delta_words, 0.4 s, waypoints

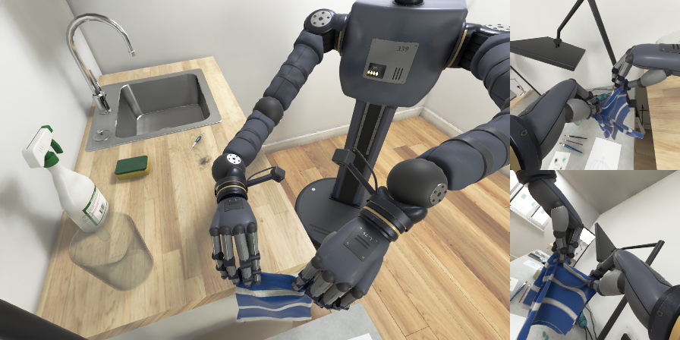R -27 419 174, 13 60 -79, 10 -80 -59, 0, tips 15 41 125, 22 52 126, 7 52 126, -12 46 121, -28 49 110. L 60 418 160, -42 90 -11, 61 37 70, 0, tips 19 -49 124, 23 -59 128, 4 -43 122, -12 -47 121, -28 -49 109. Camera 1482, -4 71 71, 100 5 0

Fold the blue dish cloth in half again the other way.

R left 4 down 49 away 6 tipaway 0t506542475i496475487m498488494r500501500l500500500 L left 3 down 48 away 6 ccw 1t499478489i496525490m501500499r500500500l500499500
